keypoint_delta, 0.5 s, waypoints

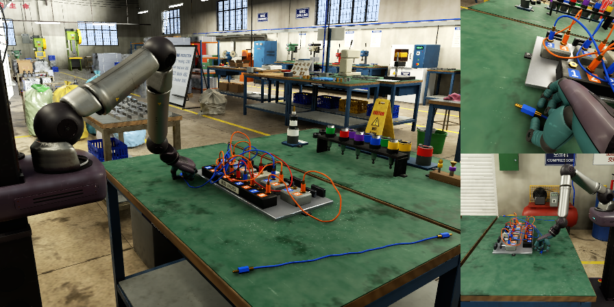R -187 513 1434, -14 91 38, 93 -1 36, 9, tips 18 30 106, 18 64 108, 7 43 74, -10 40 66, -22 40 59. Base. Camera 510, 0 27 96, 100 0 0

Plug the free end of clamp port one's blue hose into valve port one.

R500501501508500503491500496t500505500i501491500m500500500r500501500l500500500 B500500500
